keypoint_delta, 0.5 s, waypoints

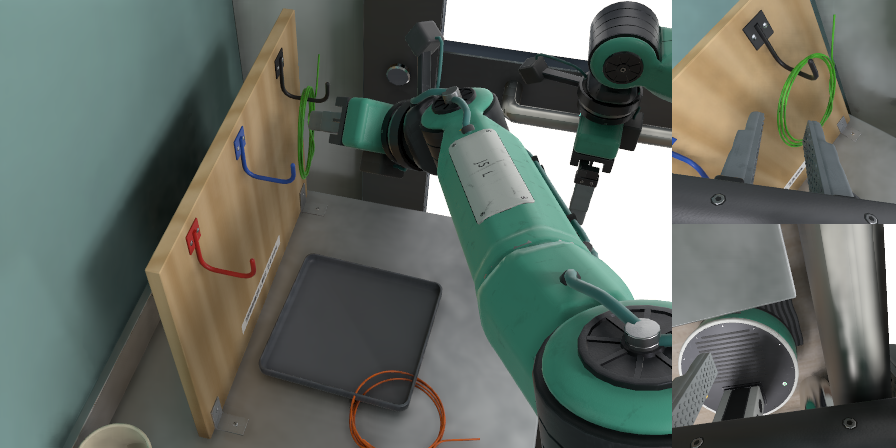R 297 748 708, 0 100 -1, 33 1 95, 110. L -13 603 661, -58 49 65, 79 53 31, 32. Camera 1728, -1 76 65, 100 2 0

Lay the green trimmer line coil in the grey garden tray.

R500500500 L458534542497500499497499498
